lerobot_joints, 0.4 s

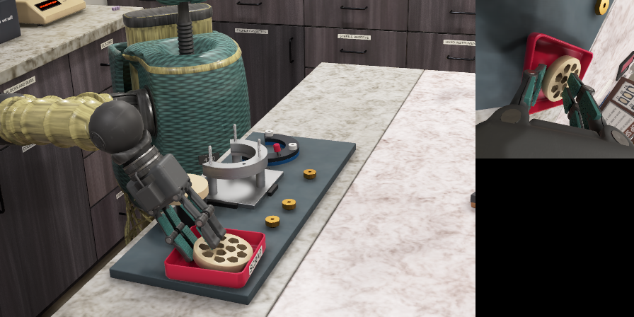R joints 115 37 77 61 124 72 -120, 992 -252 1079, 35 45 -82, 51 64 57, 42. Torso joints 432. Camera 2058 -535 1700, -87 29 -40, 34 94 -5
{"j1.pos": 115.4, "j2.pos": 37.1, "j3.pos": 76.9, "j4.pos": 60.8, "j5.pos": 123.5, "j6.pos": 71.5, "j7.pos": -119.6, "grip.pos": 38, "t1.pos": 431.8}

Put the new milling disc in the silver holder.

{"j1.pos": 118.1, "j2.pos": 41.0, "j3.pos": 78.0, "j4.pos": 63.9, "j5.pos": 124.0, "j6.pos": 72.6, "j7.pos": -119.0, "grip.pos": 35, "t1.pos": 431.6}
